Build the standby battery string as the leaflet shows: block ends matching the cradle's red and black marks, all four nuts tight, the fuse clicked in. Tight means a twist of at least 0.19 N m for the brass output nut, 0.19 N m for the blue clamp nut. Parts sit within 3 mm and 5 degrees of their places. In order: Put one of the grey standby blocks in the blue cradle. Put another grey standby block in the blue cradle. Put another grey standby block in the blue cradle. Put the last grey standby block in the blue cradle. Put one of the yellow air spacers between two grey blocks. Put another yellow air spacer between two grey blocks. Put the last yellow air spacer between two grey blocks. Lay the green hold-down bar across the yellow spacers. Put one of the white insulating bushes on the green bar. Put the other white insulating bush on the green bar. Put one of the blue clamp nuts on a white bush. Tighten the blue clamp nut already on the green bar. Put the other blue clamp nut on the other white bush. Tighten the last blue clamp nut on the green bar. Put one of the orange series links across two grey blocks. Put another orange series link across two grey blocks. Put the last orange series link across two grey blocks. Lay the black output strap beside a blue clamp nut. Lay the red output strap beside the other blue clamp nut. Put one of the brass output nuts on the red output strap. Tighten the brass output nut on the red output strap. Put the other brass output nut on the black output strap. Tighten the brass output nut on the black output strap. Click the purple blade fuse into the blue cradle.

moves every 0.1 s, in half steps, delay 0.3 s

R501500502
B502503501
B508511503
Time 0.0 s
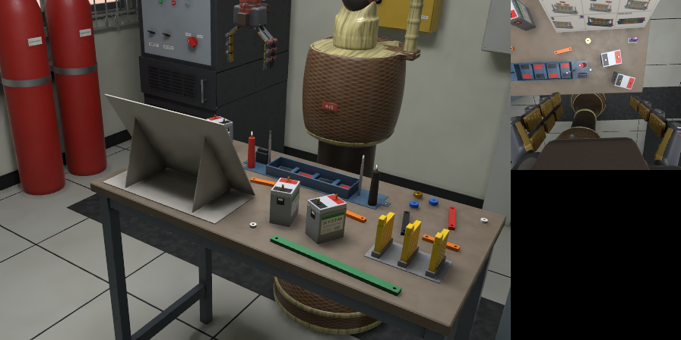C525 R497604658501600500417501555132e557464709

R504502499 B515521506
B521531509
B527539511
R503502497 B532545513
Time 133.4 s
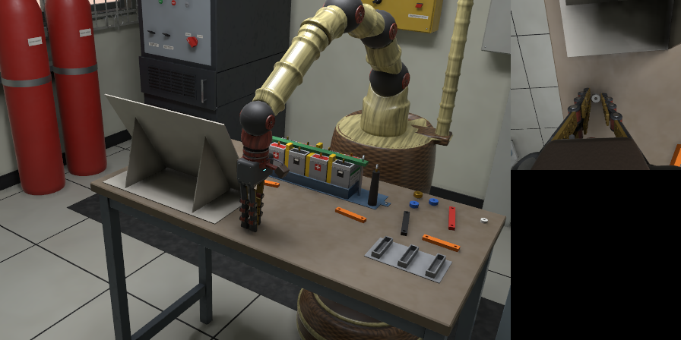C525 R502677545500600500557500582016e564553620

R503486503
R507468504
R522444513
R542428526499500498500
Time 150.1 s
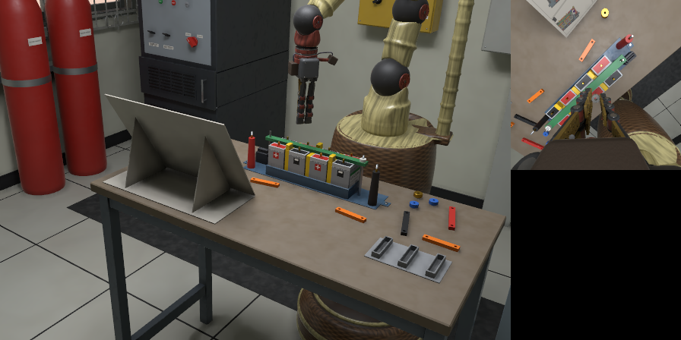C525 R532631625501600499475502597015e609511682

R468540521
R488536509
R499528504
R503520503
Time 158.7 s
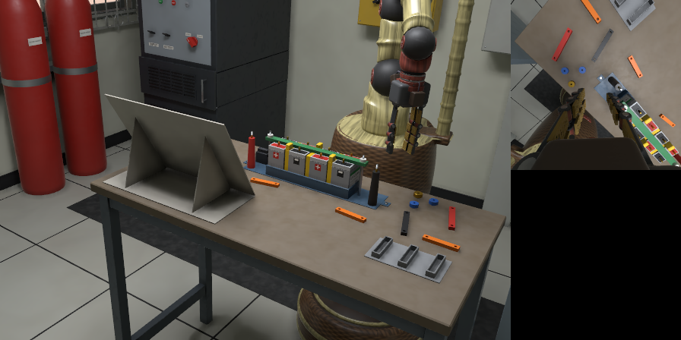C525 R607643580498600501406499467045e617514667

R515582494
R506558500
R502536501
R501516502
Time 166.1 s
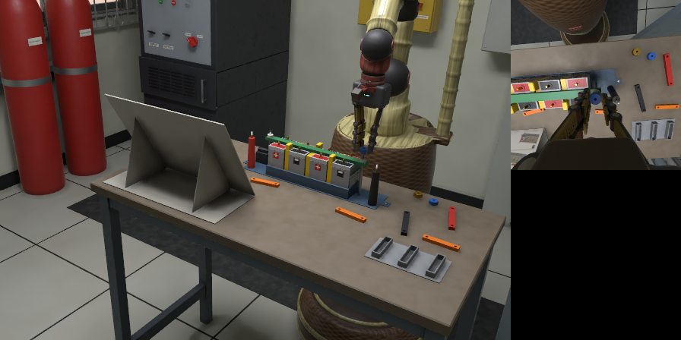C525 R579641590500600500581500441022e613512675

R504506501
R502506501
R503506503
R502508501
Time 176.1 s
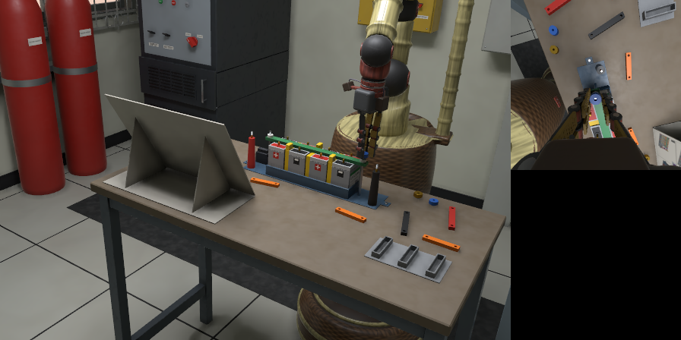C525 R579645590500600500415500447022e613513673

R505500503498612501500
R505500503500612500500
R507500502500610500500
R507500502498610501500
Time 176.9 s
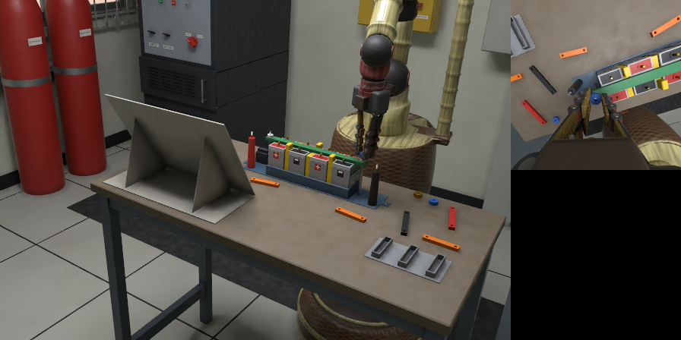C525 R579645590499600500455500589022e613513673

R506500500498612499500
R506500500498610499500
R504500501498610499500
R504500501498610501500
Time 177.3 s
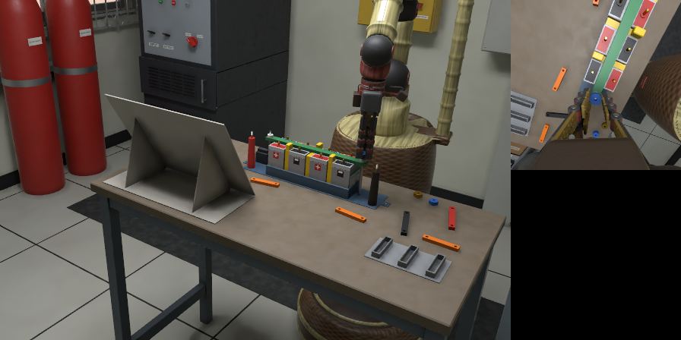C525 R579645590500600500537500593022e613513673

R504500501498610501500
R504500501498608501512
R504500501498588501500
R504500501499562502500
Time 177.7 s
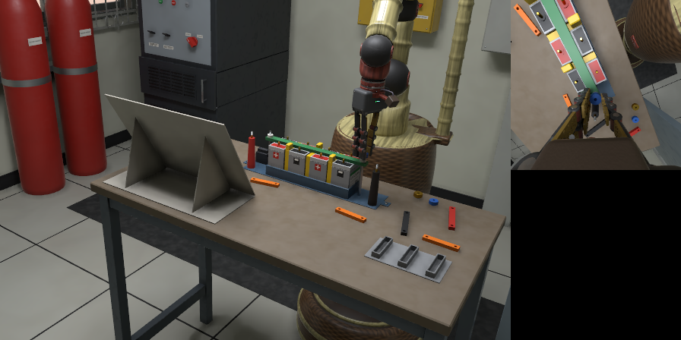C525 R580645590501600500593499536022e613513673

R502500501499534502500
hold
hold
hold
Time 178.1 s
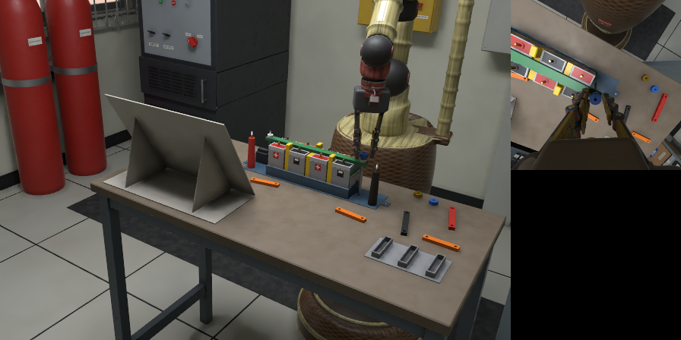C525 R580645590500600500599500487034e613513673

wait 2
R504500501500476500500
R504500501502450499500
R502500501502424499500
R502498499500402500500
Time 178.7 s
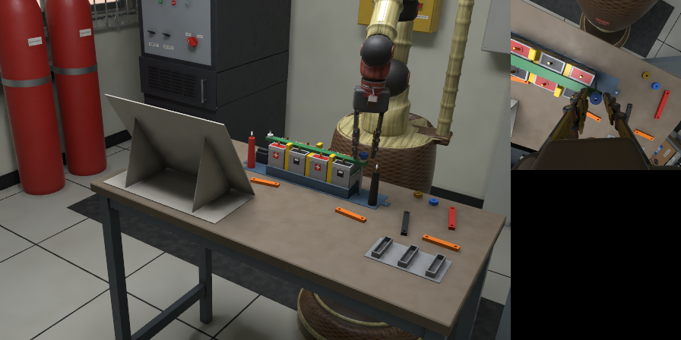C525 R580645590500600500599500489034e613513673

R502498501500392500500
R502498501500390500500
R502500501500390500500
R502500501500390500500
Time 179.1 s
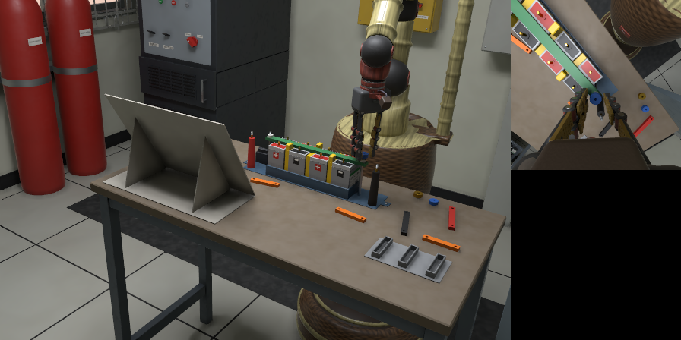C525 R580645590500600500587500549034e613513673

R504500501502390499500
R504498501502390499500
R502500501500390500500
R502500501500390500500
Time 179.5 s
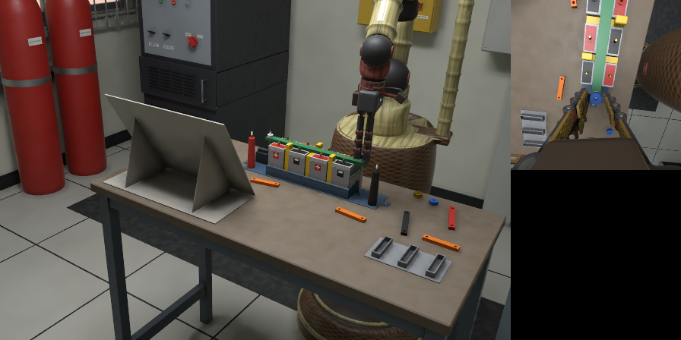C525 R580645590501600500522500598034e613513673

R502500501500390500500
R502498501500390500500
R502500501500390500500
R502500501501390502500
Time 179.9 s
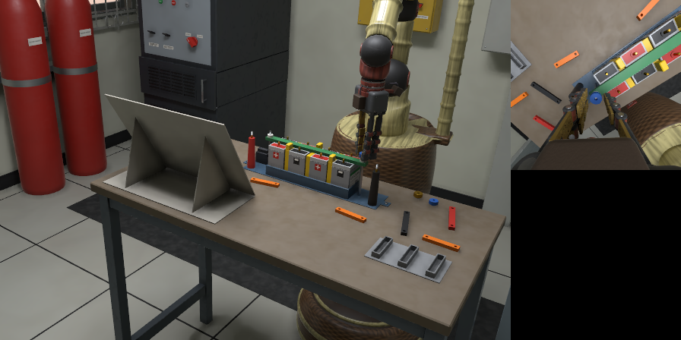C525 R580645590501600500443500582034e613513673

R504500501501390502500
R505500503500390500500
R503500503500390500500
R502500501500390500500
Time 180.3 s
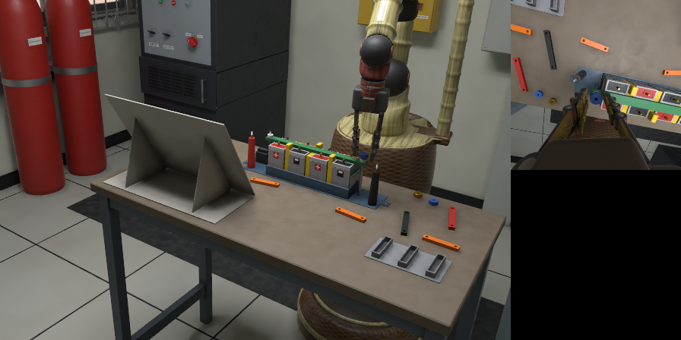C525 R580645590500600500401500513034e613513673

R502498501500390500500
R502498501501390502500
R502500501501390502500
R504500501502390499500
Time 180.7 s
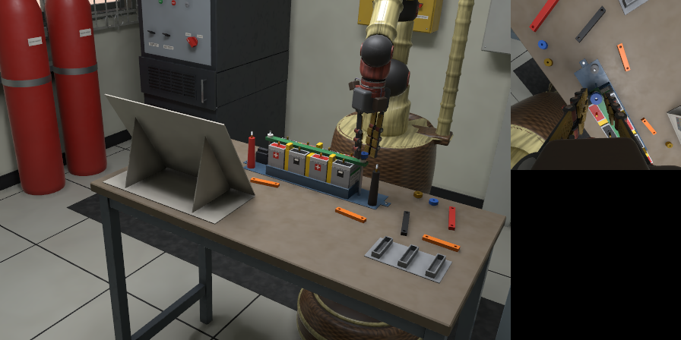C525 R580645590501600500424500435034e613513673

R502500501502390499500
R502500501500390500500
R502500501500390500500
R502498501500394500479
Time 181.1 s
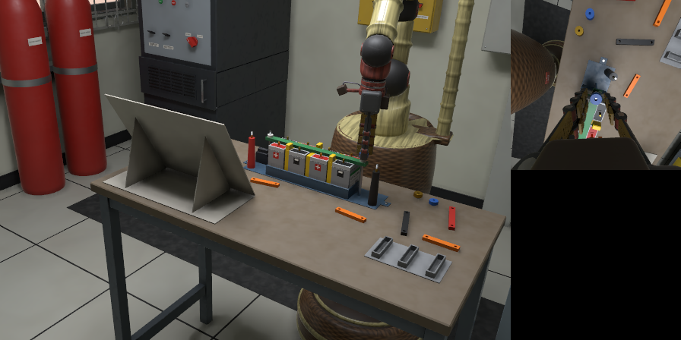C525 R580645590501600500496500400034e613513673

R502500501500412500500
R502500501500440500500
R504500501500490500500
R504498501500538500500
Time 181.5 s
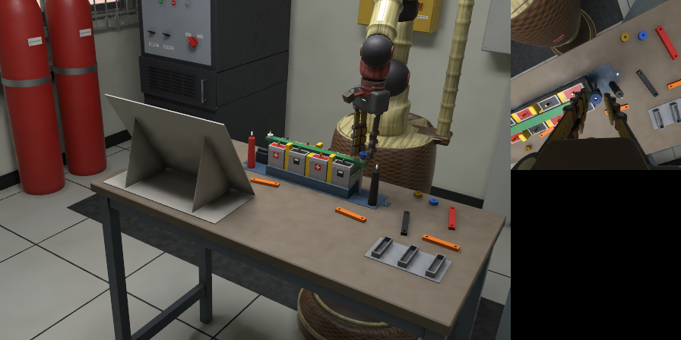C525 R580645590501600500569500428034e613513673

R502500501498576501500
R502500501498598501500
R502500501500608500500
R502500501500610500500
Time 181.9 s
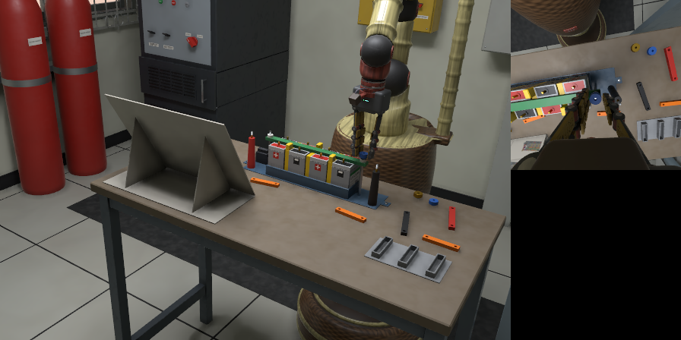C525 R580645590501600500566500425023e613512673

R503500503500612500500
R503500503500612500500
R503500503500610500500
R505500503500610500500
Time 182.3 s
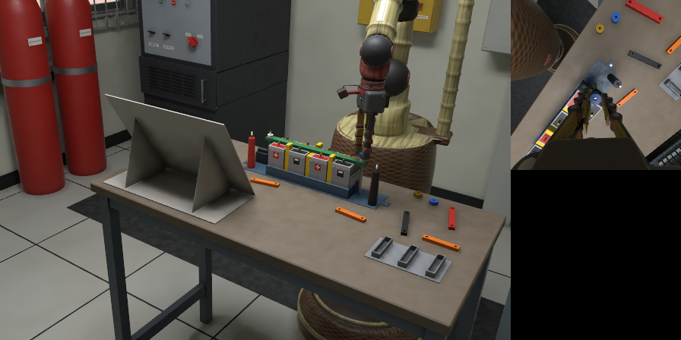C525 R580645590501600500491500400022e613513673

R505500503500610500500
R505500503500610500500
R505500503500610500500
R505500503500612500500
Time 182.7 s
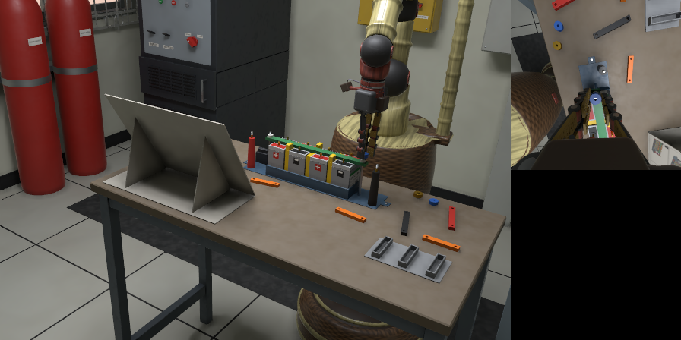C525 R579645590501600500420500440022e613513673

R505500503499612502500
R507500502499610502500
R507500502500610500500
R506500500500610500500
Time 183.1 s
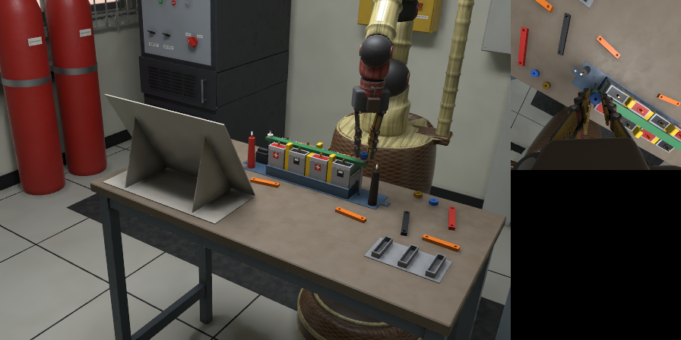C525 R579645590501600500402501519022e613513673

R506500500500610500500
R506500500498610501500
R506500500498612501500
R504500501498612501500
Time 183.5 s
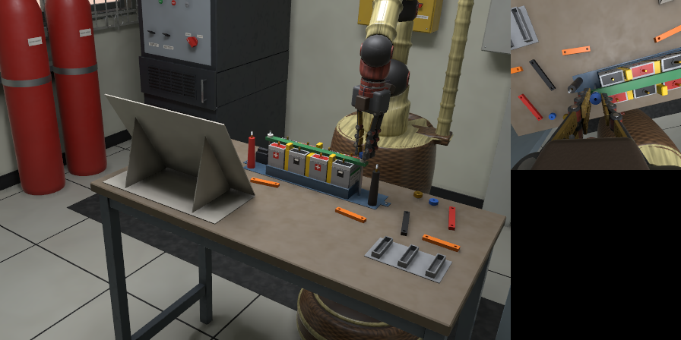C525 R579645590500600500447500585022e613513673

R504500501498610501500
R504500501498610501500
R504500499498610501500
R504500499498610501500
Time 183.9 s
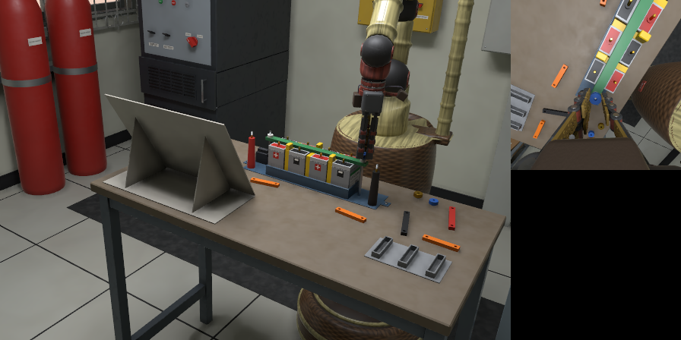C525 R579645590500600501528499596022e613513673

R504500499498610501500
R504500501496608501512
R504500501497588503500
R502500501499562502500
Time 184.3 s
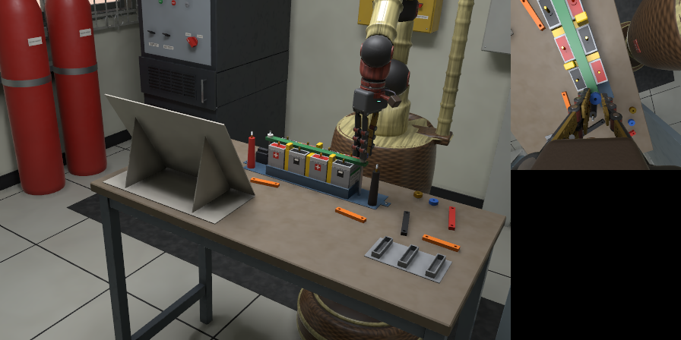C525 R580645590501600501590499544022e612513672

R502500501500534500500
hold
hold
hold
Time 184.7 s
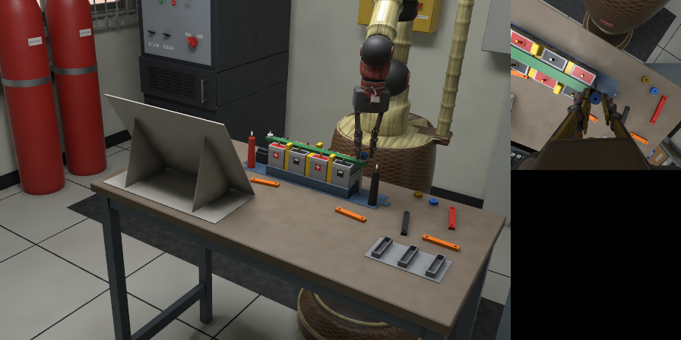C525 R580645590501600500599499487027e613513673

R504500501
hold
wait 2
R502500501499478502500
R501500502499450502500
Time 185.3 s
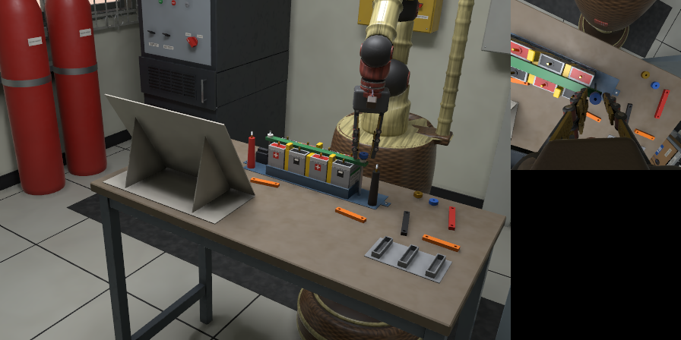C525 R580645590501600500599499485034e613513673

R502500501501422502500
R502500501502402501500
R502498501502392501500
R502498501502390499500
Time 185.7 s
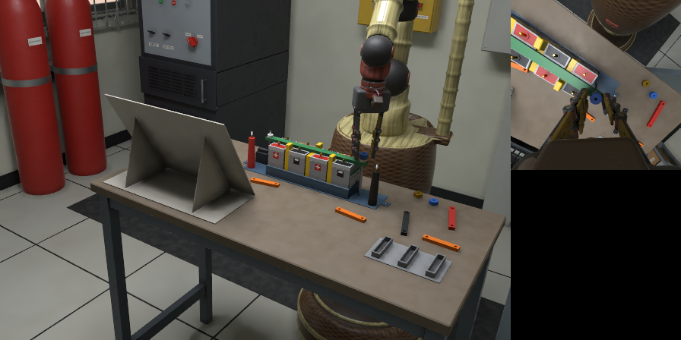C525 R579645590500600500598500520034e613513673

R502500501502390499500
R502500501500390500500
R502500501500390500500
R503500503502390499500
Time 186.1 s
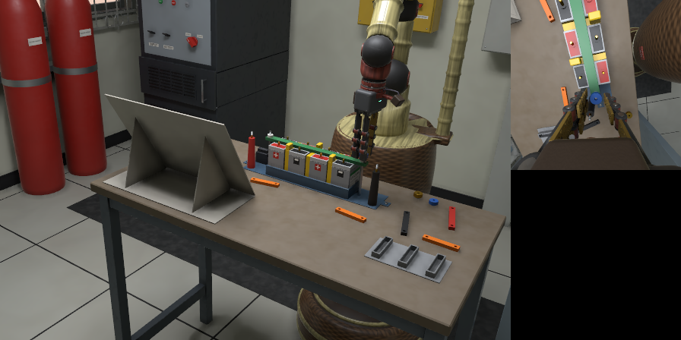C525 R579645590500600500552500585034e613513673

R503500503502390501500
R502498501501390502500
R504498501502388499500
R504500501502388499500
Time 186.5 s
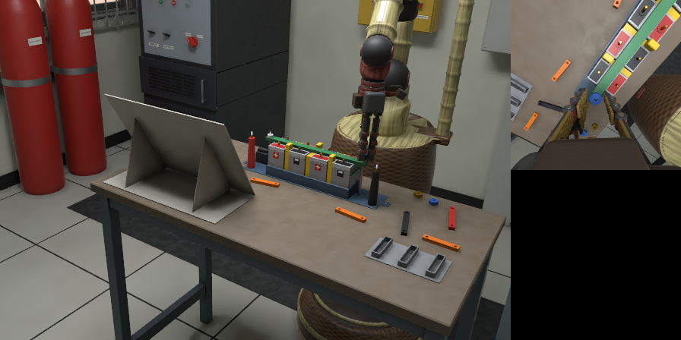C525 R579645590500600500472500596034e613513673

R502500501501390502500
R502500501501390502500
R502500501502390501500
R502500501502390499500
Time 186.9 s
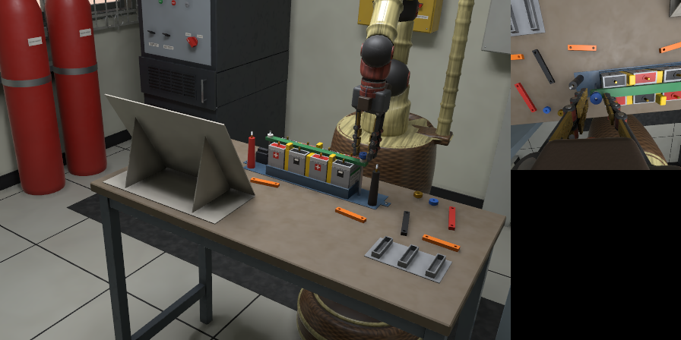C525 R579645590500600500410500543034e613512673

R502500501502390499500
R502500501501390502500
R504498501501390502500
R504498501502390499500
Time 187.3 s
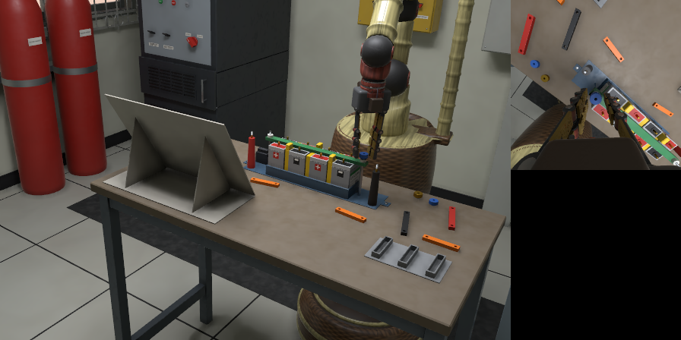C525 R579645590500600500407500463034e613512673

R502500501502390499500
R502500501501390502500
R502500501501390502500
R502500501502390499500
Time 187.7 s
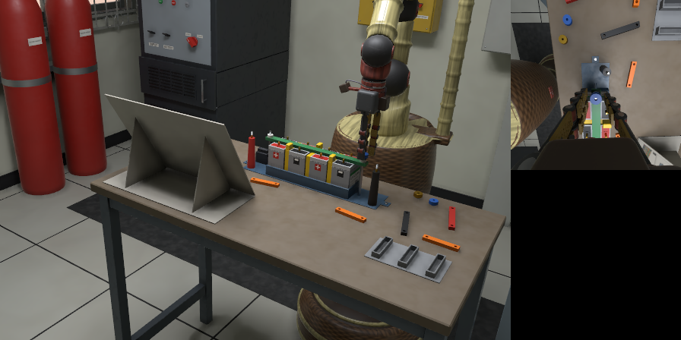C525 R579645590500600500465500406034e613512673

R502500501502390499500
R502500501500394500479
R505500503501412502500
R505498503501442502500
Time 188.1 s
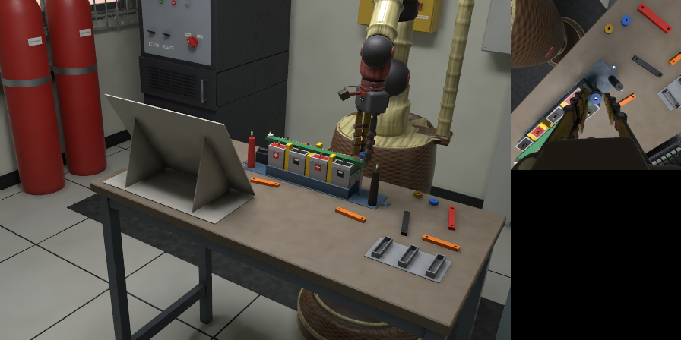C525 R579645590500600500546500411034e613512672

R502498501500490500500
R502500501500536500500
R502500501500574500500
R502500501498600501500
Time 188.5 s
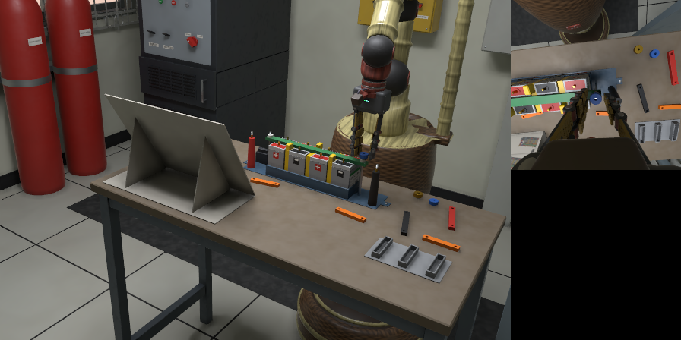C525 R580645590499600500578500437030e613512673

R501500502498610501500
R501500502498612501500
R502500501498612501500
R503500503498610501500
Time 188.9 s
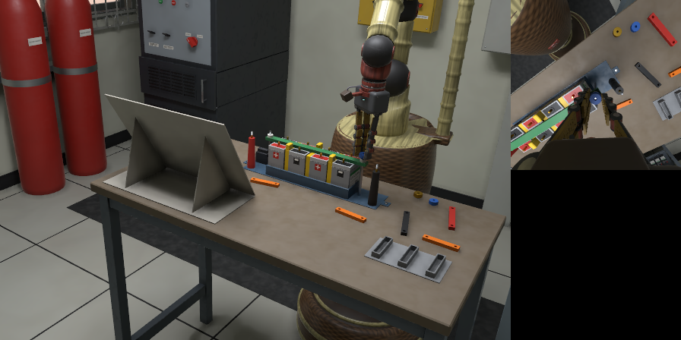C525 R580645590499600500522500402022e613512673

R503500503498610499500
R503500503498610499500
R503500503498610501500
R503500503498610501500
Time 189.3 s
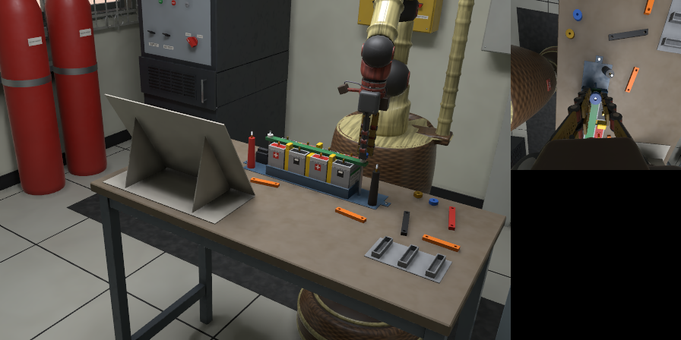C525 R579645590500600500442500418022e613512672

R505500503498612501500
R504500501499612502500
R504500501499610502500
R504500501498610501500
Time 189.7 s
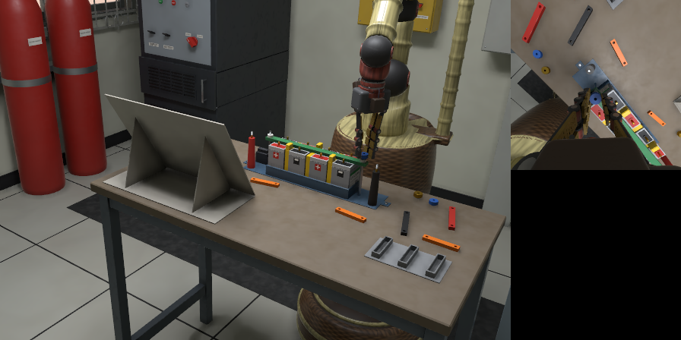C525 R579645590500600500401500488022e613512673

R504500501498610501500
R504500501499610502500
R504500501499610502500
R504500501496610501500
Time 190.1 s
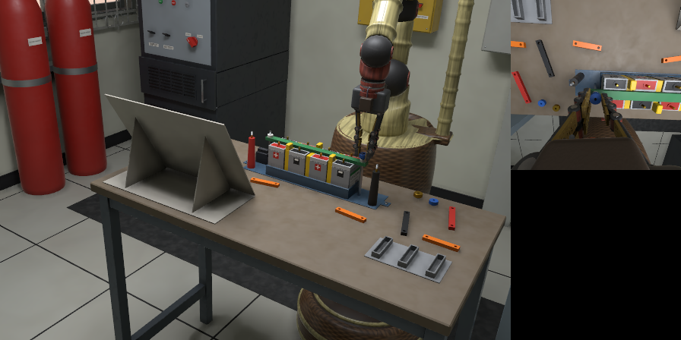C525 R579645590500600500424500565022e612513672

R502500499496612501500
R502500499498612501500
R502500499496610501500
R502500499496610501500
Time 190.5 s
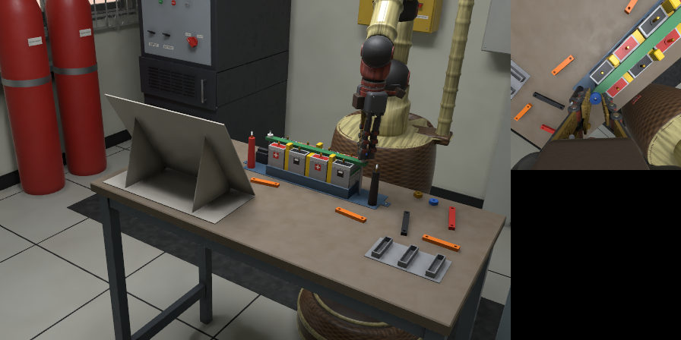C525 R580645590500600501498499600022e613513672

R502500499496610501500
R502500499496610501500
R502500499497610503500
R502500499497608503512
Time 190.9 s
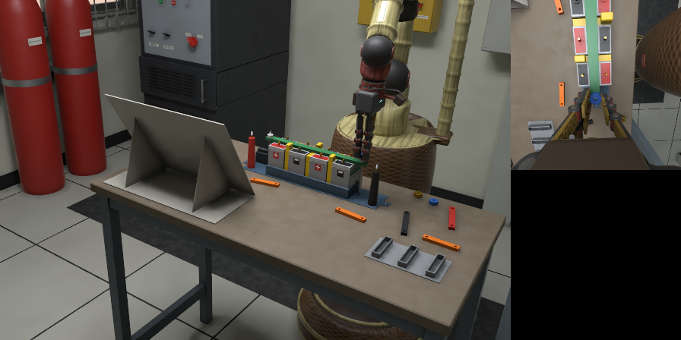C525 R580645590500600501572499569022e612513672

R501500502497588503500
R501500502497562503500
R501500502499534502500
hold
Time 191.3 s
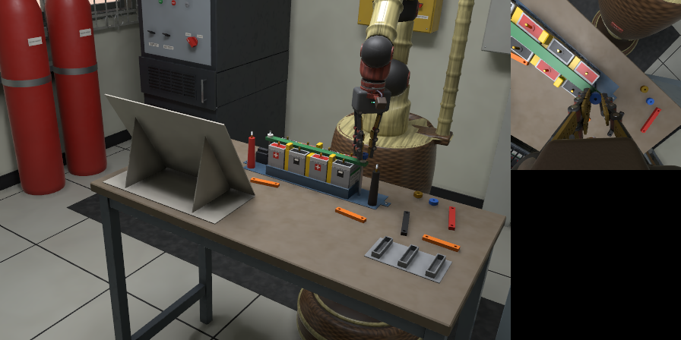C525 R580646590501600500600499500022e612513672

hold
hold
hold
hold
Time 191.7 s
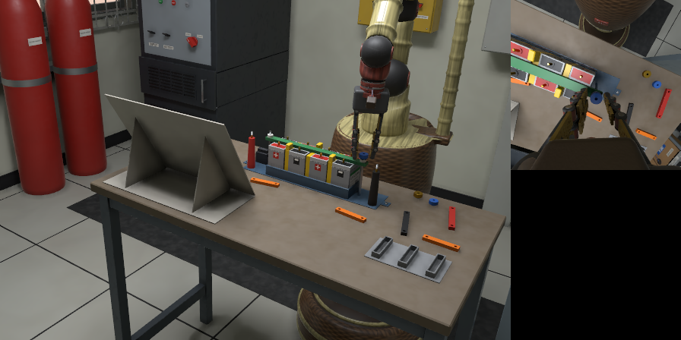C525 R579646590500600500599500484034e613513673

hold
R504500501500476500500
R504500501500448500500
R504500501500418500500
R503500503502394499500
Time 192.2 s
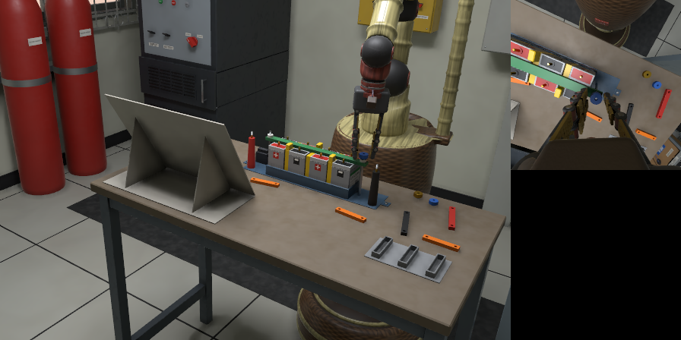C525 R579646590500600500599500487034e613513673

R503500503502384499500
R502498501500384500500
R502498501500384500500
R502498501502382501500
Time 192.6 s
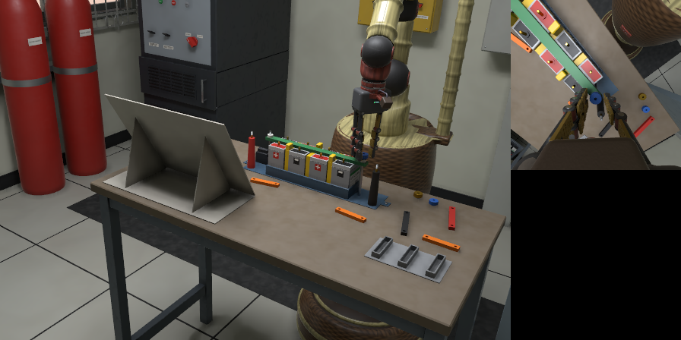C525 R580646590500600500586500551034e613513673

R504500501502382501500
R504500501500384500500
R502500501500384500500
R502500501502384499500
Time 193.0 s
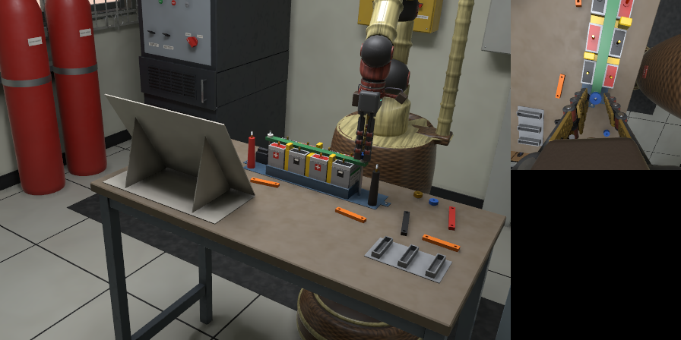C525 R580645590500600500515500599034e613513673

R502500501502384499500
R502500501500382500500
R502500501501382502500
R502500501501384502500
